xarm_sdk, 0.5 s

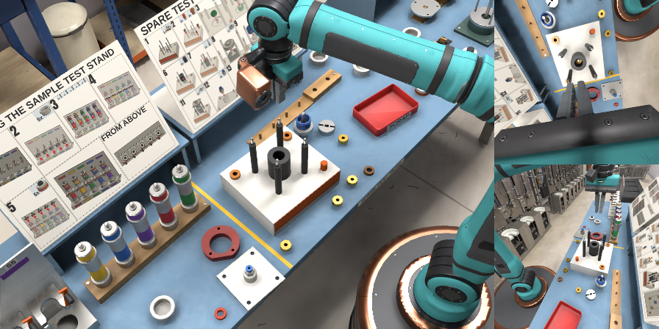R 554 55 338, 0 0 -100, -95 32 0, 6. Camera 134 782 1216, 35 -49 -80, -86 -50 -7
arm.set_servo_cartesian([553.7, 54.6, 338.5, -180.0, -0.1, -108.9])
arm.set_gripper_position(48)

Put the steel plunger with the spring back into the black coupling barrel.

arm.set_servo_cartesian([564.4, -31.9, 264.1, -180.0, -0.1, -108.9])
arm.set_gripper_position(216)
